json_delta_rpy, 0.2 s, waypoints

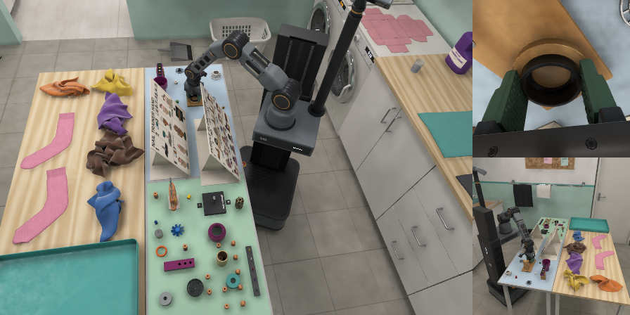R -42 -496 35, -1 -1 -100, 6 100 -1, 53. Base. Camera 1156 16 1347, -55 -11 -83, -29 95 7

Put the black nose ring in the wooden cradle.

{"arm": {"position": {"x": 0.1, "y": 0.1, "z": -0.2}, "grip": 0.72}}
